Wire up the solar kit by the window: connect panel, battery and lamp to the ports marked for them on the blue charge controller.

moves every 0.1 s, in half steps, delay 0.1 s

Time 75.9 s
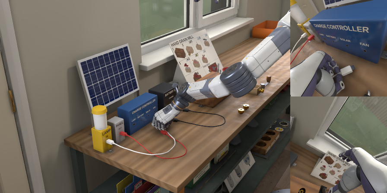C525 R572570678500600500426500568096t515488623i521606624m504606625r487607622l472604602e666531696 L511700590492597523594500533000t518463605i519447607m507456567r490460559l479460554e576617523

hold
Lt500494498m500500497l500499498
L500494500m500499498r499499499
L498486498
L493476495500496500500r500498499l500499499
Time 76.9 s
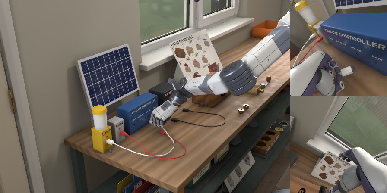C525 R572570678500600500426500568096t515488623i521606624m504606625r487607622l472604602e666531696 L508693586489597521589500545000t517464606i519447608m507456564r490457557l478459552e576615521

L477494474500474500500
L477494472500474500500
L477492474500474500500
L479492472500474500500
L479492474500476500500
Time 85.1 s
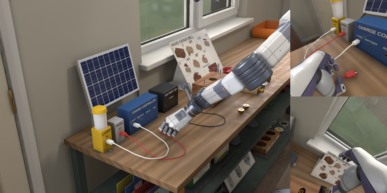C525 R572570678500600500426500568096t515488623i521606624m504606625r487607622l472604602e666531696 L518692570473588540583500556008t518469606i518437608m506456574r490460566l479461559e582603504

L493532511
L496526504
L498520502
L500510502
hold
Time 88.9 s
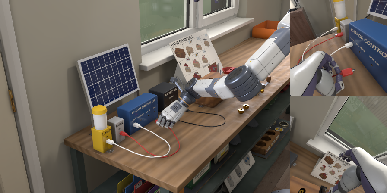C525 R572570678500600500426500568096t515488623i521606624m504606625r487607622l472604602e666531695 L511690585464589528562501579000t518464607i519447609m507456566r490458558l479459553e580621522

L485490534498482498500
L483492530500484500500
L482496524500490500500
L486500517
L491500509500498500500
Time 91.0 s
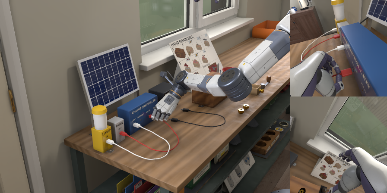C525 R572570678500600500426500568096t515488623i521606624m504606625r487607622l472604602e666531695 L505689594463590521552501585000t517463607i520447608m507456565r490458558l479459553e577627536

L495500507t502493497i501507496r500499498
Lt502492496i501508495l500500499
Lm500500499l500500499
hold
L495500507
L493500509
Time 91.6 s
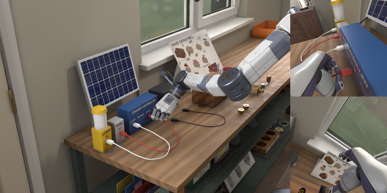C525 R572570678500600500426500568096t515488623i521606624m504606625r487607622l472604602e666531696 L505689594463590521552501585000t516463606i519447608m507455563r490457556l478458551e577627537

L491498511
L489498511
L487498513
L487500515
L486498517
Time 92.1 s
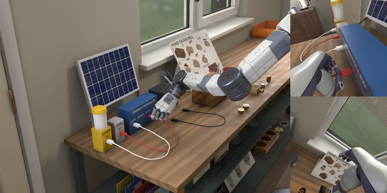C525 R573570677500600500426500568096t515488623i521606624m504606625r487607622l472604602e666531695 L504688595463591521552502586000t516463606i519447608m507455563r490457556l478458551e577627538

L486498517
L486496517e491494515
L486496519
L484496522
L484496524
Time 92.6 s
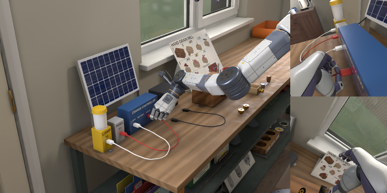C525 R573570677500600500426500568096t515488623i521606624m504606625r487607622l472604602e666531696 L504689595463591520551502586000t516462606i519446608m507455563r490457556l478458551e576626539

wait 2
L488496517
L491498511
L496498504
L500500500
L500500500t502497498i501505497m500500502r500501502l501501501
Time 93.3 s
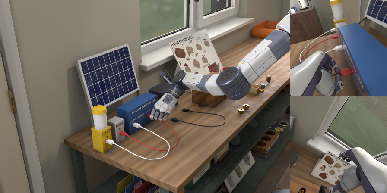C525 R572570678500600500426500568096t515488623i521606624m504606625r487607622l472604602e666531696 L504689595463590521552501586000t516462606i519446608m507455563r490457556l478458551e576626538

Lt502502499i500497499m500501507r500503504l501503503
L500500502t501506501i499491500m500501506r500502508l501502507
Lt501507502i499490500m500501508
Lt500507501i499494500r500500504l500500504
Lr500500502
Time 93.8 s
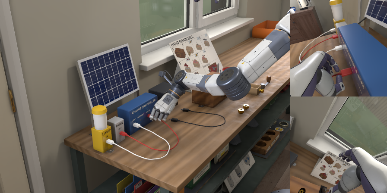C525 R572570678500600500426500568096t515488623i521606624m504606625r487607622l472604602e666531696 L504689595463590521552501585004t517467607i518439608m507457571r490460564l479461557e576626538

Lt501502499l500500501
Lt500499499
Lt500498500r500500501
L502498498
L506482495
L516468494500498500500
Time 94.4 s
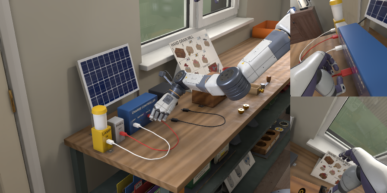C525 R572570678500600500426500568096t515488623i521606624m504606625r487607622l472604602e666531696 L504688595463590521552501585007t518469606i518437608m507457574r490460566l479461559e576626538

L544470500500494500500
L575482509502488502500
L596502519502484504500e518522498
L601518526503484506500
L591530527502484504500
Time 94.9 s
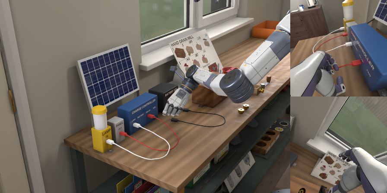C525 R572570678500600500426500568096t515488623i521606624m504606625r487607622l472604602e666531696 L520684597459589519544501590007t518469606i518437608m507457574r490460566l479461559e579627534

L577532527504486504500
L554528521502490502500
L536520515500494502500
L517510508500496500500
hold
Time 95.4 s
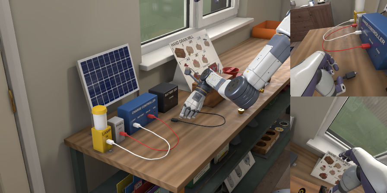C525 R572570678500600500426500568096t515488623i521606624m504606625r487607622l472604602e666531695 L535690602455588517536501593007t518469606i518437608m507457574r490460566l479461559e585636539

hold
hold
L490514503497500494500
L482528506497500488500
L483534508497500488500e494500521
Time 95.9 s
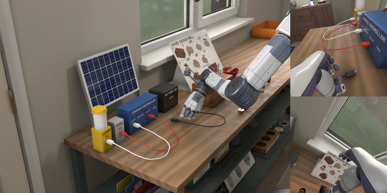C525 R572570678500600500426500568096t515488623i521606624m504606625r487607622l472604602e666531695 L535693603458589516535500594007t518469606i518437608m507457574r490460566l479461559e585637541

L486532505497500492500
L492526503
L498520500
L500512498
hold
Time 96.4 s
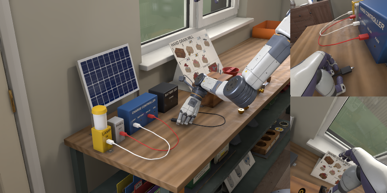C525 R572570678500600500426500568096t515488623i521606624m504606625r487607622l472604602e666531695 L532699604462591515535500594007t518469606i518437607m507457574r490460566l479461559e585637545

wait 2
Lt499496501i500504501
hold
Li501505500
Lt500498500i501505500
Lt500498500i501505500
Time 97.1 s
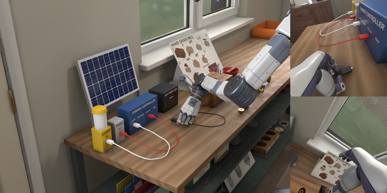C525 R572570678500600500426500568096t515488623i521606624m504606625r487607622l472604602e666531696 L532699604462591515535500594002t518466607i518441608m507457574r490460566l479461559e585637545

Li500505500
Lt499503500i500505500
Lt499500499i500502499
Lt500496498i501503498m500500498r500500498l500500499
Lt500493497i501505497m500500497r500500497l501500497
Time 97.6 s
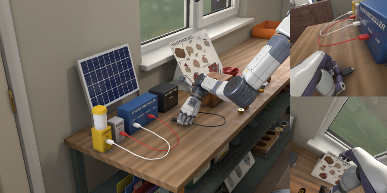C525 R572570678500600500426500568096t515488623i521606624m504606625r487607622l472604602e666531696 L532699603462591515535500594000t518466606i519447608m507457574r490460566l479461559e585637545

Lt500493497i501506497m500500497
Lm500500497r500500497l501499497
Lm500500497r500500497
Lm500500497r500500497l500500498
Lm500500497r500500497l500500498
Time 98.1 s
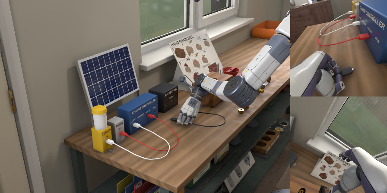C525 R572570678500600500426500568096t515488623i521606624m504606625r487607622l472604602e666531696 L532699603462591515535500594000t518464605i519448607m507457569r490460562l479460555e585638545

hold
Lm500500497r500499497l500499498
L500502500
hold
Lm500499498r499499499l500499499
hold
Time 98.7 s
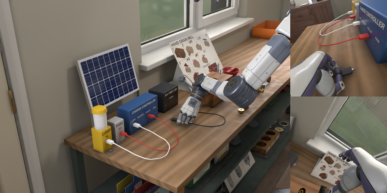C525 R572570678500600500426500568096t515488623i521606624m504606625r487607622l472604602e666531695 L532699603462591514535500594000t518464605i519448607m507456563r490459557l478459552e585638545

L500496500
L500488500m500499500r500499499l500500499
L500474498t500494498i501505498
L498462496t500497499i500503499r500499499
L487454487498504500500m500500501r500499501l501500501
L476452476496506502500m500501502r500500502
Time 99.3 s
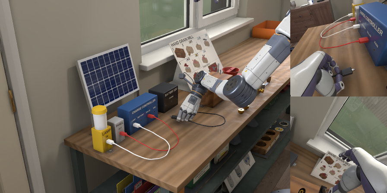C525 R572570678500600500426500568096t515488623i521606624m504606625r487607622l472604602e666531696 L532695603462591514535500594000t518464606i519447608m507455563r490458556l478458551e584636543

L460454462494508503500l501501502e474464464
L449458453492508503500m500500502
L441470445490510503500
L436484442490512503500
L434494438490512503500
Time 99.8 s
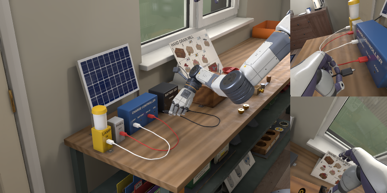C525 R572570678500600500426500568096t515488623i521606624m504606625r487607622l472604602e666531695 L522684593461591512542506591000t518464606i519447608m507455565r490458558l479459553e579628535

L434500442490512503500e489466469
L439508454492510503500
L443516467494508503500
L452524486496506502500t500495498i501504498
L462524500496504502500i501505498m500500499r500500499l500499499
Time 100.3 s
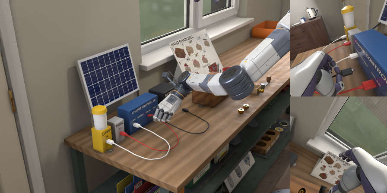C525 R572570678500600500426500568096t515488623i521606624m504606625r487607622l472604602e666531696 L505685580460591509550514586000t518464606i519447608m507455566r490458558l479459553e577622529

L473520509498502500500t500494497i501506497m500500498
L481512510t501495498i501505497r500499498l500499499
L491504507t500496498i500503498r500499499
Lm499500501r500500501l500501501
Li501503498
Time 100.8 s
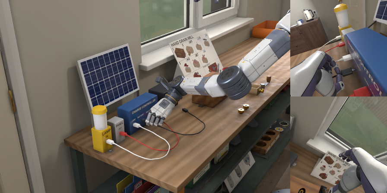C525 R572570678500600500426500568096t515488623i521606624m504606625r487607622l472604602e666531696 L498689581460591508552515584000t518464606i519448608m507455564r490457557l478458552e576624534

hold
hold
L498500502500498502500
L498500504500496502500
L496500504
